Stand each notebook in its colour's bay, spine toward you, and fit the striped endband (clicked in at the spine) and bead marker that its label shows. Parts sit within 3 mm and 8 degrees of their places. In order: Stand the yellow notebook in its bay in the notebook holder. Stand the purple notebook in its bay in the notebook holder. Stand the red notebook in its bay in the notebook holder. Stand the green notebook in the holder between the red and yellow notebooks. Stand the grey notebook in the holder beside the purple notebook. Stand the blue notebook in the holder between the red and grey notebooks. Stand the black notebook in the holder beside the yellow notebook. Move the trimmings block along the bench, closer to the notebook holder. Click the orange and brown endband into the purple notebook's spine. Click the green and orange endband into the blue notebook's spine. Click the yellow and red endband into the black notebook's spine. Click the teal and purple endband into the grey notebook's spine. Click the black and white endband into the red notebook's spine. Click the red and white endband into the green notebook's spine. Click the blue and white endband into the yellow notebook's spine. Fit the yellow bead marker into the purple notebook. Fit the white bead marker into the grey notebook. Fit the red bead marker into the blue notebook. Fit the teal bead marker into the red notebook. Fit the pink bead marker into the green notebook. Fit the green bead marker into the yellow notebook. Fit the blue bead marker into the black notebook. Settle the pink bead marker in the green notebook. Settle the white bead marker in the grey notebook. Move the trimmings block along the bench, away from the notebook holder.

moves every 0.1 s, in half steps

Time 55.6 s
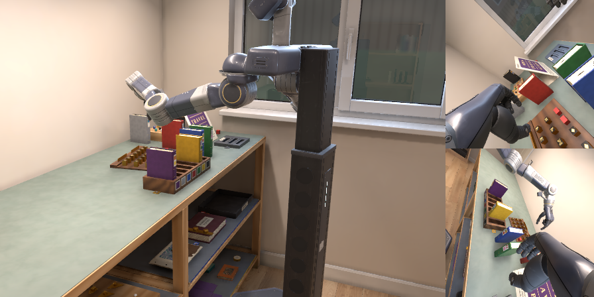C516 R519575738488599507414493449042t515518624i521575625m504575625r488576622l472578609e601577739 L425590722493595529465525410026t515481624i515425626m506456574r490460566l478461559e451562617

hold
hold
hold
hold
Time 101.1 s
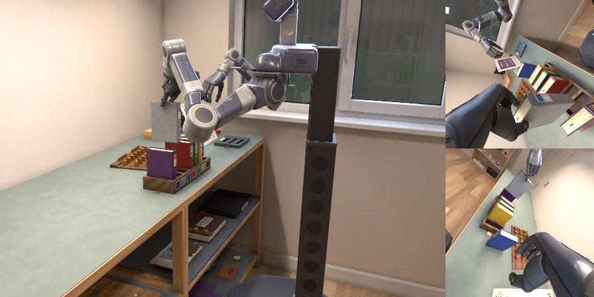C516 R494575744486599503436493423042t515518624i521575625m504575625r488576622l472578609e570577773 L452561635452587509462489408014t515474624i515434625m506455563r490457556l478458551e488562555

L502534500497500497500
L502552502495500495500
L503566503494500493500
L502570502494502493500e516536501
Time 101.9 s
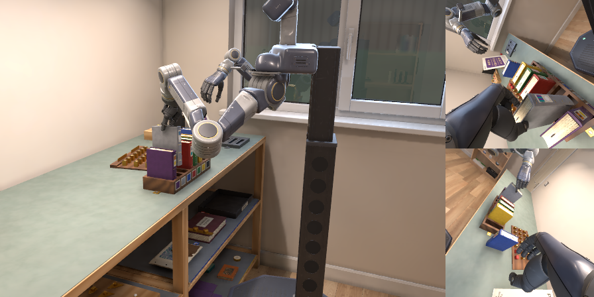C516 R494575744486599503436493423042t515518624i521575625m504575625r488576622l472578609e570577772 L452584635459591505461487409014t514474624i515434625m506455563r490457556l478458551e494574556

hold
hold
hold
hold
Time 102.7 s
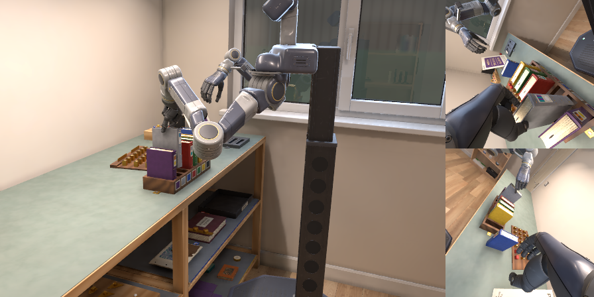C516 R494575744486599503436493423042t515518624i521575625m504575625r488576622l472578609e570577772 L452586635460591504461487409014t514474624i515434625m506455563r490457556l478458551e494575556

L502522500
L502516500
L504510499
L504504499
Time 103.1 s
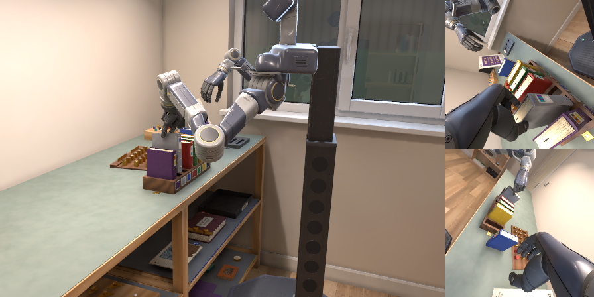C516 R494575744486599503436493423042t515518624i521575625m504575625r488576622l472578609e570577772 L452591635461592503461487409014t514474624i515434625m506455563r490457556l478458551e496577557

L502502502
L501500506
L500500508
L500500508
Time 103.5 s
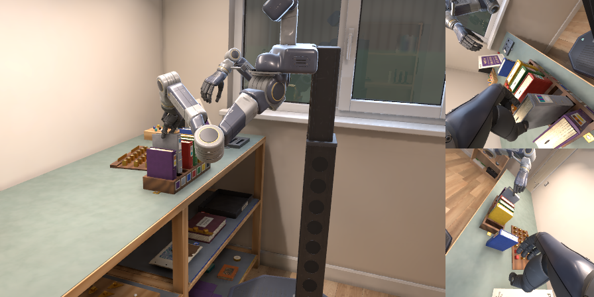C516 R494575744486599503436493423042t515518624i521575625m504575625r488576622l472578609e570577772 L452592636461592503461487409014t514474624i515434625m506455563r490457556l478458551e495578558

L497502505
L496504501
L499508496502498500500
L502510491504498501500
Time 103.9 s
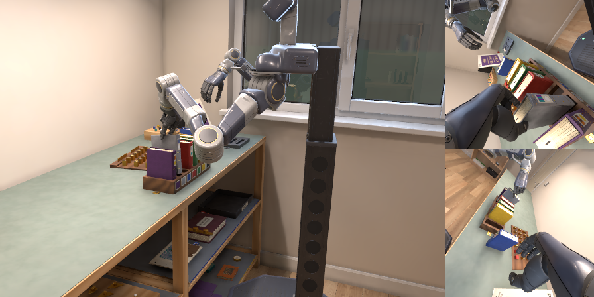C516 R494575744486599503436493423042t515518624i521575625m504575625r488576622l472578609e570577772 L451593637461592503462487409014t514474624i515434625m506455563r490457556l478458551e495579558

L507512484509500504500
L512514477513500505500
L515516472515500505500
L515518474513500505500
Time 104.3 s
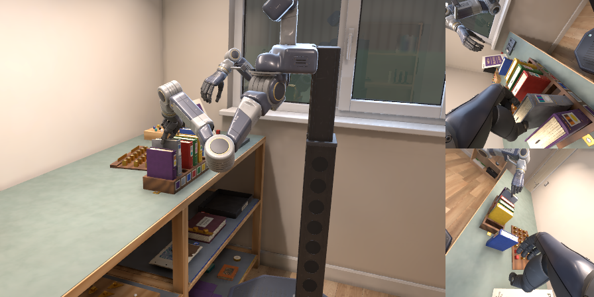C516 R494575744486599503436493423042t515518624i521575625m504575625r488576622l472578609e570577772 L452597633458590511462494408014t514474624i515434625m506455563r490457556l478458551e505586556

L509518486509500504500e538524496
L505518497e518512498
L502514500
L502510500
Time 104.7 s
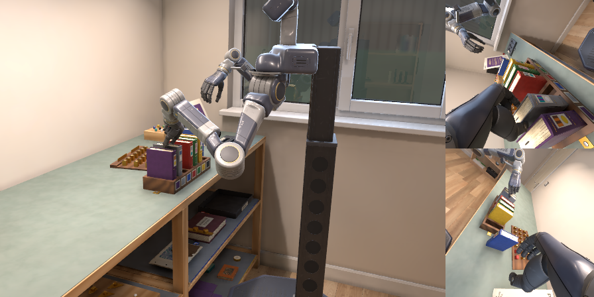C516 R494575744486599503436493423042t515518624i521575625m504575625r488576622l472578609e570577773 L453601632456589515462497407014t514474624i515434625m506455563r490457556l478458551e511591556

hold
hold
hold
hold
L502498498t502476492i504525491
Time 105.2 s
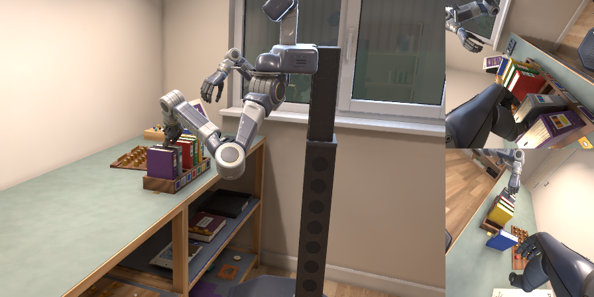C516 R494575744486599503436493423042t515518624i521575625m504575625r488576622l472578609e570577773 L453602632456589515462497407014t514474624i515434625m506455563r490457556l478458551e511591556

Lt501492498i502509498
Lt500501500i500499500
Lt500502500i500498500
Lt500503500i500497500
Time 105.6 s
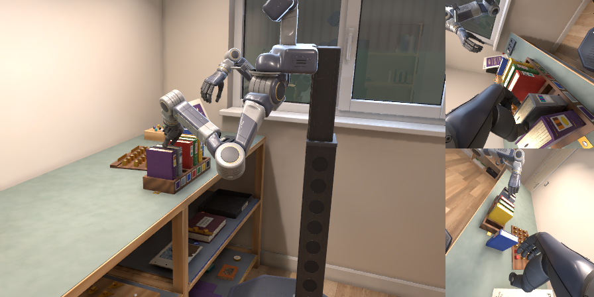C516 R494575744486599503436493423042t515518624i521575625m504575625r488576622l472578609e570577773 L453602632456589515462497407018t514476624i515431626m506455563r490457556l478458551e511591556

Lt500503500i500497500
hold
Lt500502500i500499500
hold
Lt499502500
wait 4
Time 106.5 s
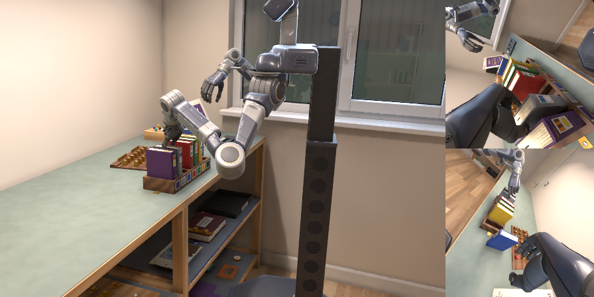C516 R494575744486599503436493423042t515518624i521575625m504575625r488576622l472578609e570577773 L453602632456589515462497407022t514479624i515429626m506455563r490457556l478458551e511591556

L503476503500500498500t500506500i500496500m500501505r500502504l501502504
L505458513499500496500t501506500m500502507r500501504l500501503
L510466547499500494500t501504500m500502508r500502507l501502506
L517484580498500492500t501500500m500500506l500501503
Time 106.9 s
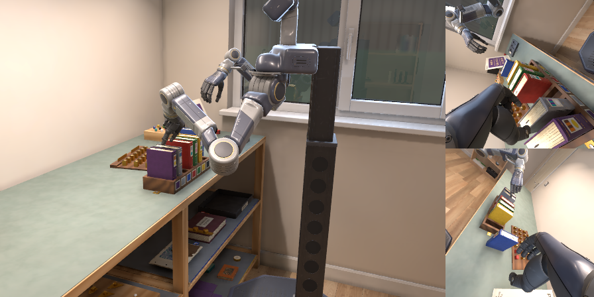C516 R494575743486599503436493423042t515518624i521575625m504575625r488576622l472578609e570577773 L454596636459590514462498407028t514484624i515425626m506457570r490459560l478460554e505587557

L521494598498500490500t500498500m500499504r500500504l500500503e433478541
L524496601498498490500r500500502l500500502e433474549
L524496601498498490500r500500502e435476559
L524496601498500490500t500499500m500500501e439478568
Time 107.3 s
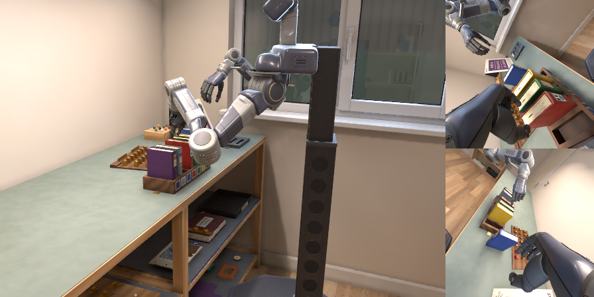C516 R494575744486599503436493423042t515518624i521575625m504575625r488576622l472578609e570577773 L459595658466593511463498407027t515482624i515424626m506457573r490459564l478460558e490582568

L524496601498500490500r500500502l501500501e444478573
L521496600498500492500e449478578
L521496600498500492500e456478581
L523496599500500490500l500501501e463476586
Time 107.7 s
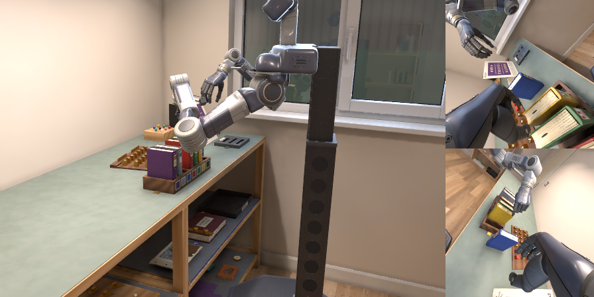C516 R494575744486599503436493423042t515518624i521575625m504575625r488576622l472578609e570577773 L463595681473596509463498407026t515482624i515424626m506457574r490459566l479460559e478576585

L523496599498500490500
L523496599498498492500
L520496596500498492500
L519498588500500492500
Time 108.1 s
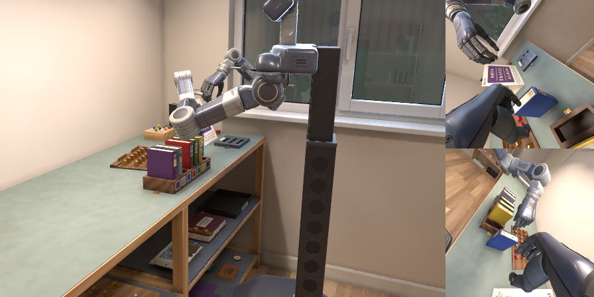C516 R494575744486599503436493423042t515518624i521575625m504575625r488576622l472578609e570577773 L468594703480598507464499407026t515482624i515424626m506457574r490459566l478461560e473571605

L515506562499500494500
L509514535499500496500e501494533
L504510511
L502502500
